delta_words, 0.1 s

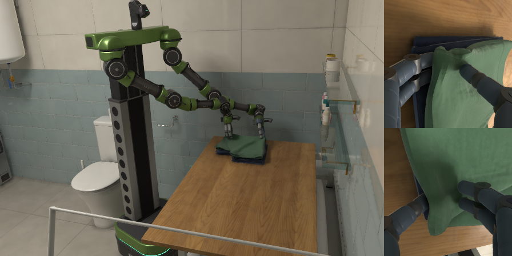R 209 843 2031, 10 96 -26, -29 -22 -93, 29, tips 0 -26 145, 12 20 147, -12 20 146. L 408 846 1985, 2 73 -68, -29 -65 -70, 28, tips 0 23 145, 12 -21 147, -12 -23 146. Base. Camera 909, -2 35 93, 100 5 0

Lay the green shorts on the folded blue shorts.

R up 3 away 1 tipaway 0 open 13t500496501i500509500m500509500 L left 1 up 2 open 15t500508500i500492500m500494501 B500500500
